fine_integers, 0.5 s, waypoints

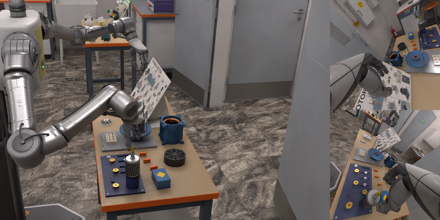R 468 -376 218, 0 0 -100, 50 87 0, 72, tips 11 7 134, 26 95 135, 6 95 135, -10 44 71. L 589 247 307, 0 -1 -100, -62 78 -1, 42, tips 14 -22 135, 25 -80 135, 7 -79 135, -11 -43 71. Base. Camera 289 -1644 963, 21 88 -43, 98 -22 4
46787,-37625,21800,-8120,-30341,4,7170,1143,693,13403,2566,9490,13526,639,9475,13532,-1043,4396,7142,58869,24706,30660,10291,-29634,111,4169,1379,-2175,13455,2524,-7981,13536,728,-7947,13545,-1071,-4345,7100,0,0,0

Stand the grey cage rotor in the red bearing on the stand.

46876,-37832,12836,-8119,-30339,4,7185,1157,680,13402,2563,9511,13525,641,9455,13530,-1041,4396,7152,58892,24576,30580,10290,-29633,111,4150,1404,-2171,13460,2521,-7976,13538,724,-8029,13500,-1072,-4326,7119,-2,-17,0
